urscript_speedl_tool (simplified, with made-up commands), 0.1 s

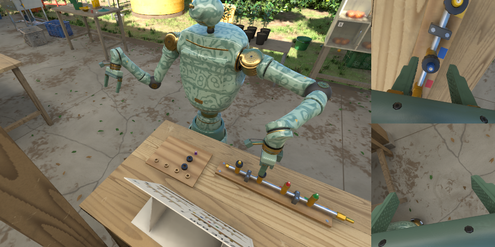R -476 649 1062, -29 88 -38, -80 0 60, 110. L 312 661 460, 0 100 0, 40 0 92, 44. Base. Camera 791, 0 67 74, 100 0 0

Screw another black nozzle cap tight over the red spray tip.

right: speedl(in_tool([0.000, 0.000, 0.000, 0.00, 0.00, 0.00]), a=5)
right: rq_move(0)
left: speedl(in_tool([0.201, 0.021, -0.028, 0.01, 0.00, -0.65]), a=5)
left: rq_move(152)
set_base([0.000, 0.000, 0.00])
